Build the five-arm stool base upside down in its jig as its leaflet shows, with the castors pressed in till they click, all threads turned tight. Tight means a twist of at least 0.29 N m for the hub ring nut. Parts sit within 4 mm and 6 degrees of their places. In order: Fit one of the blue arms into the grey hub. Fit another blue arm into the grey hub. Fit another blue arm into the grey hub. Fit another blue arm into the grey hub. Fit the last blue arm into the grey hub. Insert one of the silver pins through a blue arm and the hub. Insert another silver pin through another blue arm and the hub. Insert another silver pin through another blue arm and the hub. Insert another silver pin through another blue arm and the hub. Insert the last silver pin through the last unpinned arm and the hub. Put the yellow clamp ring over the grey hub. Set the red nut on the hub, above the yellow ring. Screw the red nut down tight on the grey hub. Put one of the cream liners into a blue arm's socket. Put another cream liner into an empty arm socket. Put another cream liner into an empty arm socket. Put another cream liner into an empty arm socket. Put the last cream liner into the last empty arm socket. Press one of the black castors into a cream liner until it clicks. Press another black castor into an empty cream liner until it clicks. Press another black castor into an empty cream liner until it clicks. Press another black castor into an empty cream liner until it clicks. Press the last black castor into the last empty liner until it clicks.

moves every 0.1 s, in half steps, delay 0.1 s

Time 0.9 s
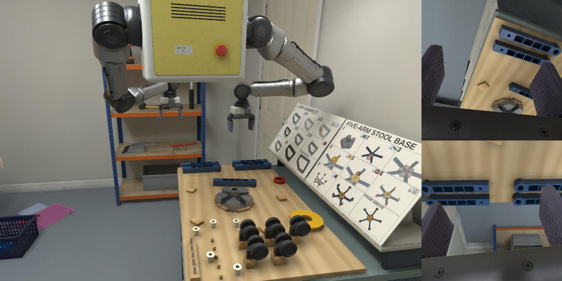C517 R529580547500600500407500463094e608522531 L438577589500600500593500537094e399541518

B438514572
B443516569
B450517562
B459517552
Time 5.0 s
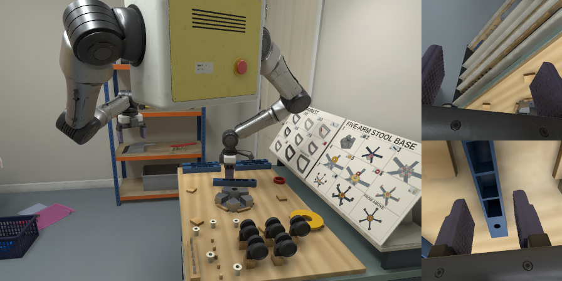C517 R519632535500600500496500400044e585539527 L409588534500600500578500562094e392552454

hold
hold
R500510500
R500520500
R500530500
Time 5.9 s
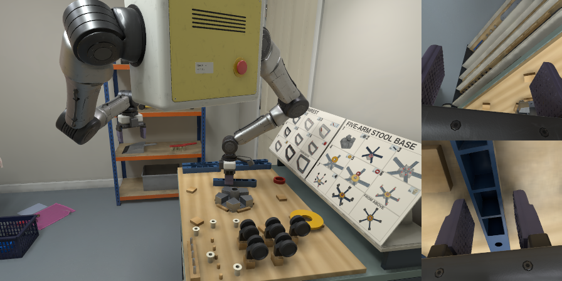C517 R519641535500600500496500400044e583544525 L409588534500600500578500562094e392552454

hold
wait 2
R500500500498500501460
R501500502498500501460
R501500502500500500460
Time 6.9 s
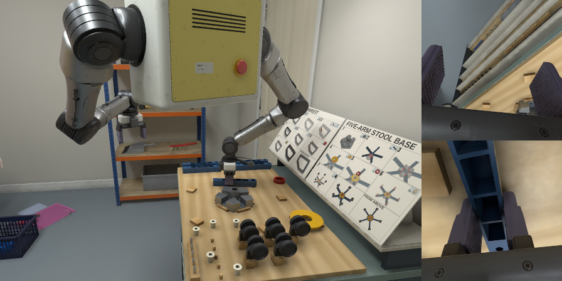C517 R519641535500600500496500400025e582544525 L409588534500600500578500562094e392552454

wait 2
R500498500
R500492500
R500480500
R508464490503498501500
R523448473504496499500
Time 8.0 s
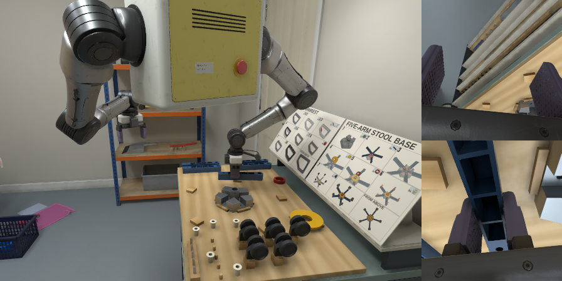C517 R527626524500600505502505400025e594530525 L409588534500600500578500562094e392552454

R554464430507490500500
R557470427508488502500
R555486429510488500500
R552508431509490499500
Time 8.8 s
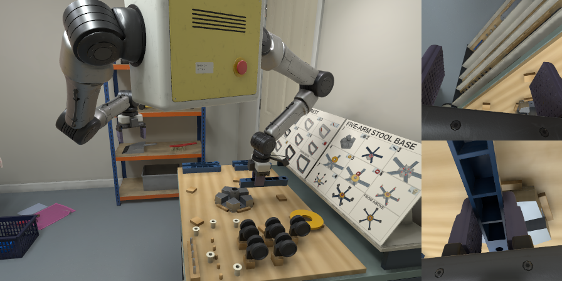C517 R547626499497599515514516402025e602525517 L409588534500600500578500562094e392552454

R500516500
hold
hold
hold
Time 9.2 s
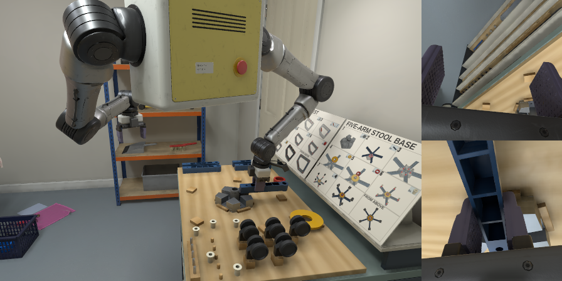C517 R546629499497599515514516402025e602527516 L409588534500600500578500562094e392552454

hold
R501510502
R501518502
R500516500502500499500
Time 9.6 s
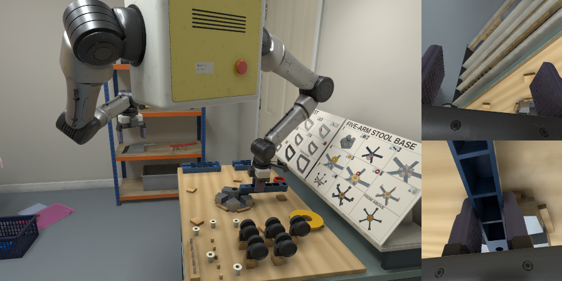C517 R547631499497599515514515402025e601528516 L409588534500600500578500562094e392552454

R500510500499498498500
R498514501486498497500
R497520502475500495500
R497524502478500496500
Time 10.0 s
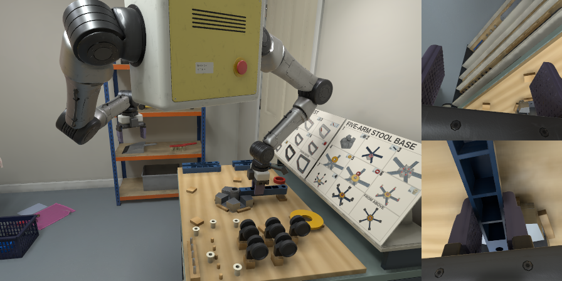C517 R546635500500600506515506401025e600530517 L409588534500600500578500562094e392552454

R496526501487500499500
R497516499
hold
R500500500
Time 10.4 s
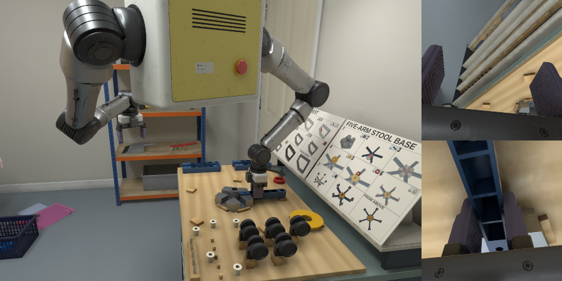C517 R546638500500600500515500401025e598532517 L409588534500600500578500562094e392552454

hold
R500502500500500500519
hold
hold
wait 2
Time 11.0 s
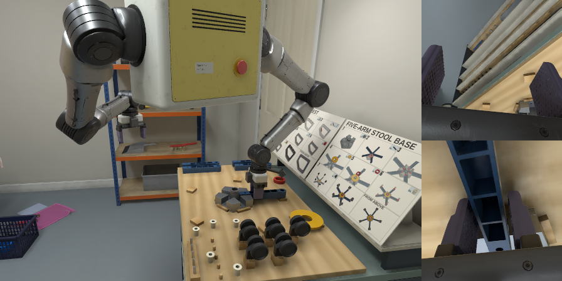C517 R546638500500600500515500401044e598532517 L409588534500600500578500562094e392552454

hold
R500496500
R500484500
R498470504
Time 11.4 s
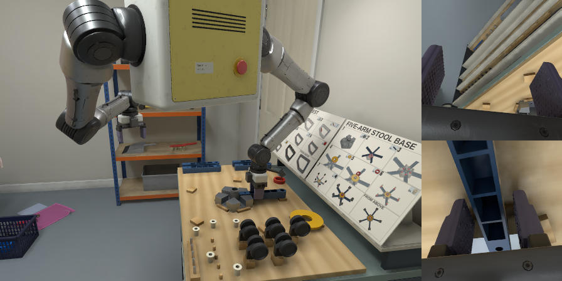C517 R546637500500600500515500401044e598531518 L409588534500600500578500562094e392552454

R480456523
R458450545
R438460566
R429476577
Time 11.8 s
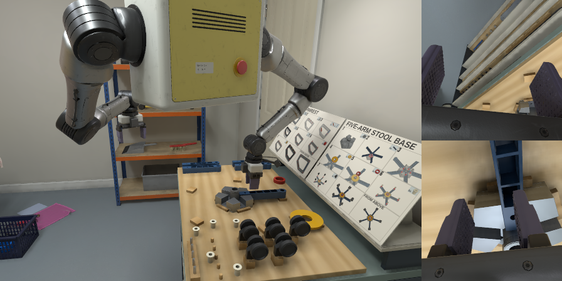C517 R538627508500600501515501401044e597527523 L409588534500600500578500562094e392552454

R426488579
R425494582
R425498582
R425500582
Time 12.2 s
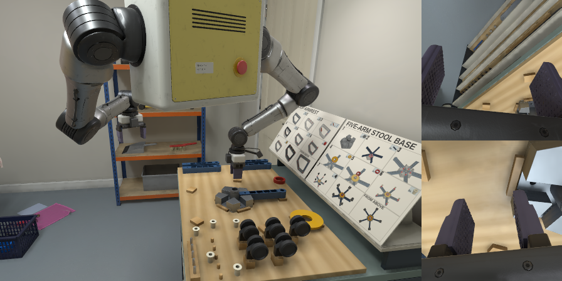C517 R522626526500600500515500401044e589534528 L409588534500600500578500562094e392552454

R425502582e445536525
R425504582
R425504582
R426504579
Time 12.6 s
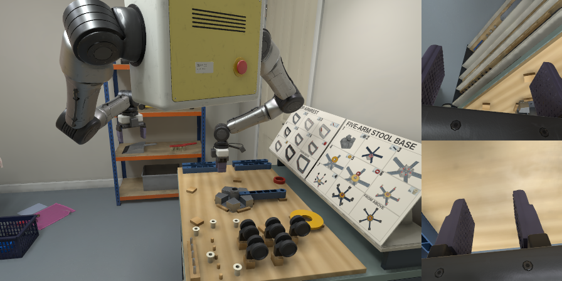C517 R505626544500600500515500401044e576542533 L409588534500600500578500562094e392551454

R425504582
R425504582
R427506581
R427508578
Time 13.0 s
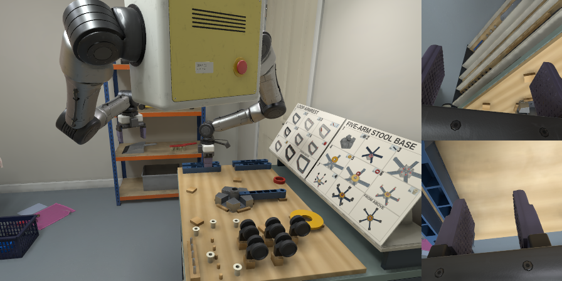C517 R489628562500600500515500401044e560548538 L409588534500600500578500562094e392551454

R439510568
R453512551
R476516528
R492518510
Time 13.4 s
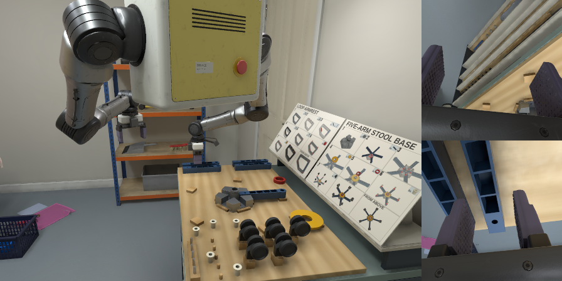C517 R478630574500600500515500401044e546552540 L409588534500600500578500562094e392551454

R502514499
hold
R500500500
hold
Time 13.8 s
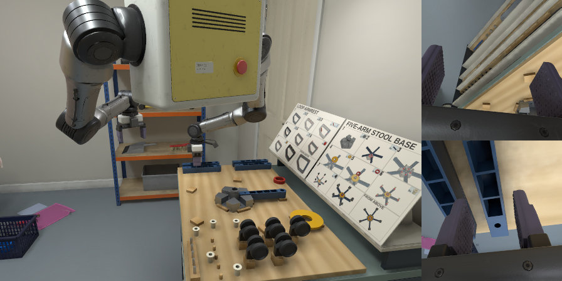C517 R478632574500600500516500401044e545552540 L409588534500600500578500562094e392551454

hold
hold
R502510499
R503520501
R502530499
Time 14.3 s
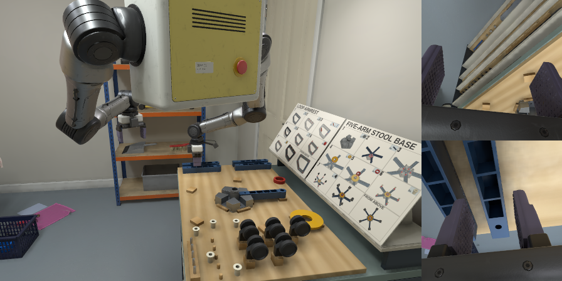C517 R479634574500600500515500401044e544553539 L409588534500600500578500562094e392551454

R500534500
R499530498
R500522500
R500512500
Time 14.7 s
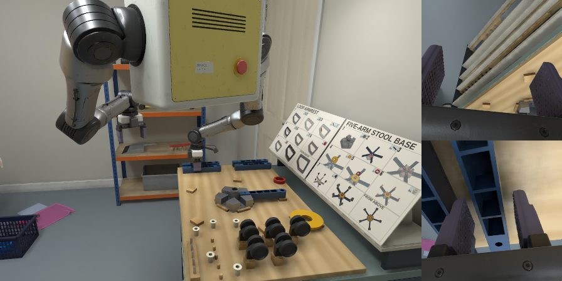C517 R479640574500600500515500401044e541555537 L409588534500600500578500562094e392551454

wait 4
R501500502
R499500503
hold
hold
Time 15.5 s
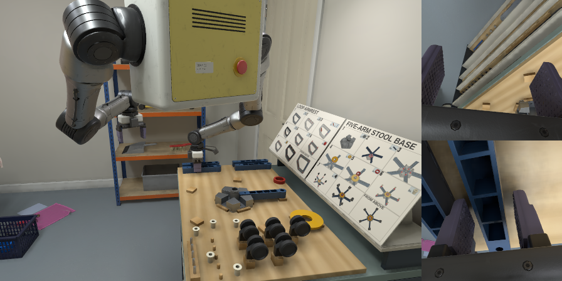C517 R479641574500600500515500401044e541556537 L409588534500600500578500562094e392551454

hold
R500500500499500498460
R500500500499500498460
R500500500500500500460
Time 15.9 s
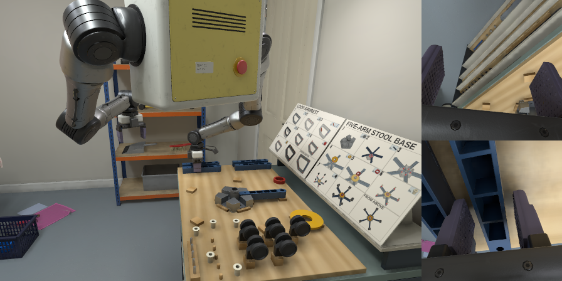C517 R479641574501600500515500401041e540556537 L409588534500600500578500562094e392551454

R500500500500500500460
hold
hold
hold
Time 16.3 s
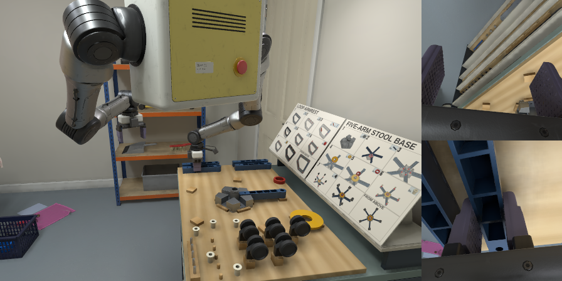C517 R479641574500600500515500401025e540556537 L409588534500600500578500562094e392551454

R500498500
R502496499
R504488495501494502500
R505478487501484502500
R511476466503462501500
R517478447503442501500
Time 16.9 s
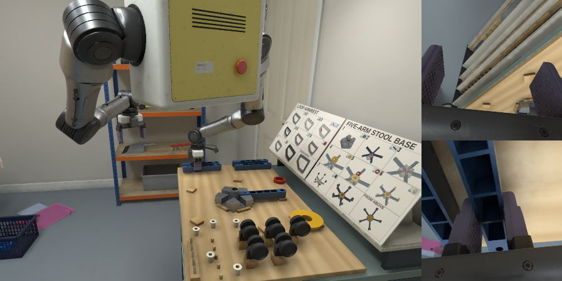C517 R480638572499600501524501403025e546554538 L409588534500600500578500562094e392551454

R522480437503430501500
R523482434504426502500
R520484433502424503500
R522486432502424503500
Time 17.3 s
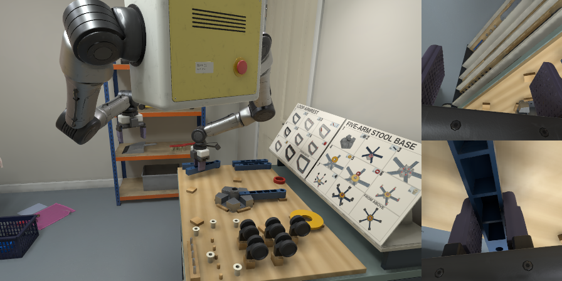C517 R484634558497600503570504429025e557549538 L409588534500600500578500562094e392551454

R522486432502426503500
R522486432501424504500
R522486432501424504500
R522486432501424504500
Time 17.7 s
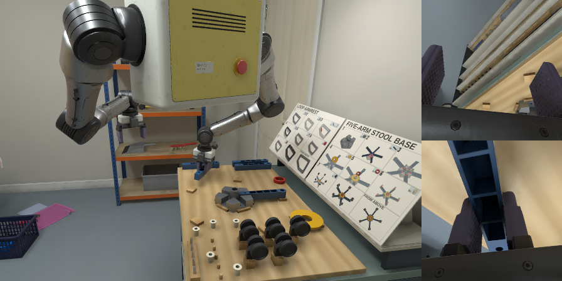C517 R489631543492600502598508479025e564544539 L409588534500600500578500562094e392551454

R521488431501426504500
R521488431498426504500
R523488431498424504500
R523488431498424504500
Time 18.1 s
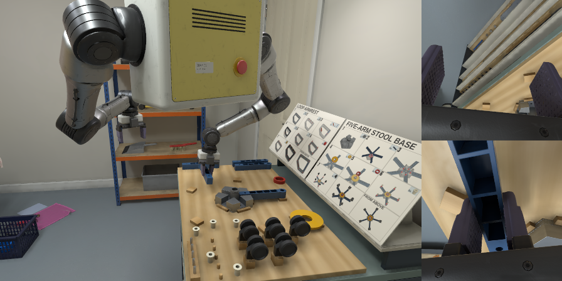C517 R494628527490599496593511535025e568540540 L409588534500600500578500562094e392551454

R525490430498424504500
R523492434495428503500
R520496443497438502500
R516500456498452501500
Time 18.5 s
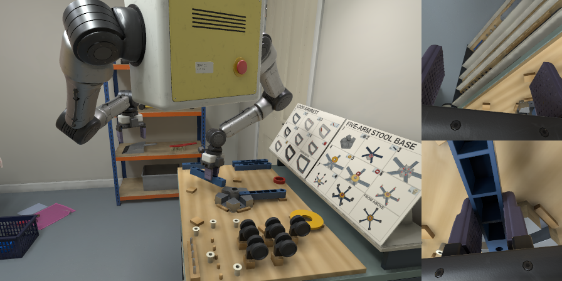C517 R499626513491599488560515579025e569538540 L409588534500600500578500562094e392551454

R508510473498472501500
R502516492
R500512500
hold
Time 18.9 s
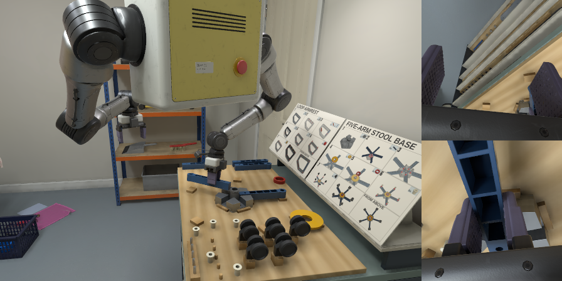C517 R500628508493599486545515588025e568540540 L409588534500600500578500562094e392551454

hold
hold
R499508503
R501518502501500502500
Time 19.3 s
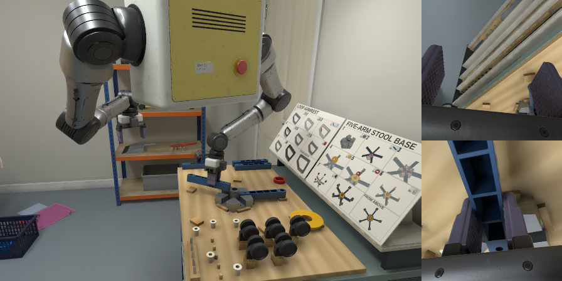C517 R500629508493599486546515588025e568540540 L409588534500600500578500562094e392551454

R502516499
R502510499503500501500
R502518499513500494500
R502528496522500490500
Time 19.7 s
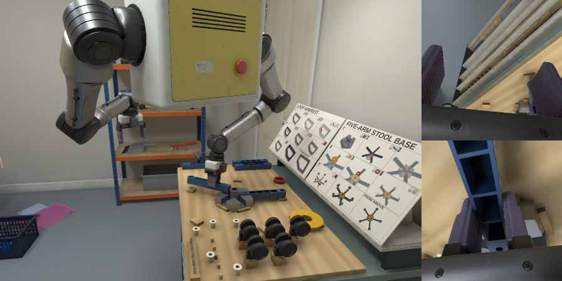C517 R500631508496599490546511588025e566542539 L409588534500600500578500562094e392551454

R504538495520500494500
R507546496513500501500
R508546494
hold
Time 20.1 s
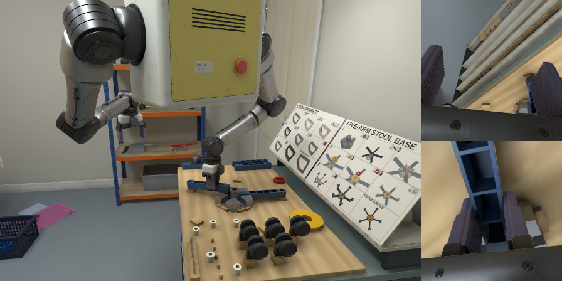C517 R500634508501600500546500589026e563546538 L408588534500600500578500562094e392551454

R513534494501500504500
R513534494
R513532494
R509522496
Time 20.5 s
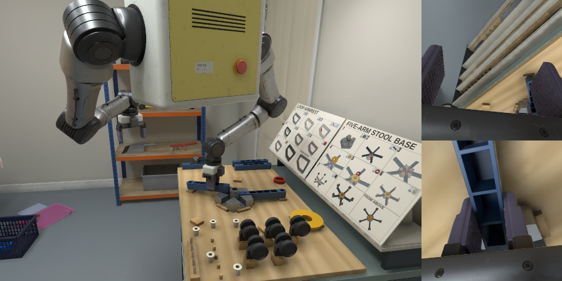C517 R499634508499600501546500589026e564546537 L408588534500600500578500562094e392551454

R508508497
R504492499
R501476502497500502500
R498472504489500505500
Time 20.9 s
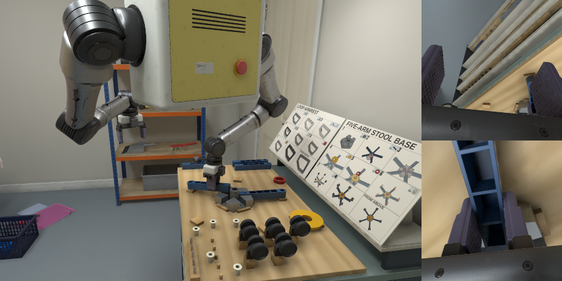C517 R500631508498600500546501589025e565545538 L409588534500600500578500562094e392552454

R498480504482500510500
R500488500481500511500
R502492499486500507500
hold
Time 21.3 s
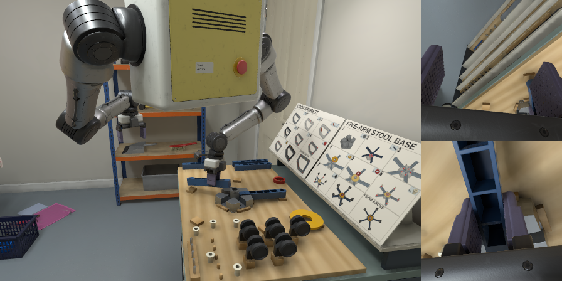C517 R500628508492599487545515588025e568540540 L409588534500600500578500562094e392551454

hold
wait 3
R502502499
hold
hold
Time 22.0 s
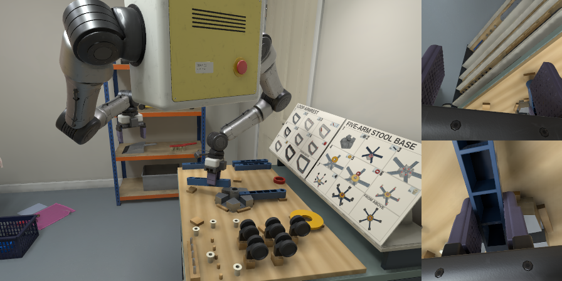C517 R500629508492599487545515588025e568540540 L409588534500600500578500562094e392551454

hold
R498514501507504517500
R498524501514506532500
R502520499511504524500
